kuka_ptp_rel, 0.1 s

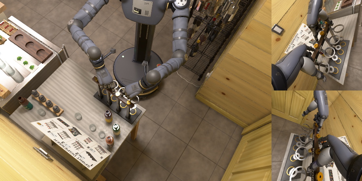R joints 73 26 -59 83 69 -73 2, 632 -62 286, 0 0 -100, 69 72 0, 72, tips 15 -12 123, 16 106 123, 6 43 74, -10 40 66, -21 39 60. L joints 65 16 -34 69 63 -88 -28, 656 83 288, 0 0 -100, -48 88 0, 72, tips 15 12 123, 15 -106 123, 6 -44 74, -10 -40 66, -21 -39 60. Torso joints 740. Base. Camera 1161 194 1463, -41 -7 -91, -26 96 4

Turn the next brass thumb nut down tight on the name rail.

R: PTP_REL {A1 0.41, A2 -1.53, A3 -0.13, A4 -1.95, A5 -0.26, A6 0.32, A7 -0.37}
R: GRIP(71.8)
L: PTP_REL {A1 -0.11, A2 -0.96, A3 -0.65, A4 1.09, A5 -0.80, A6 0.01, A7 1.74}
L: GRIP(72.3)
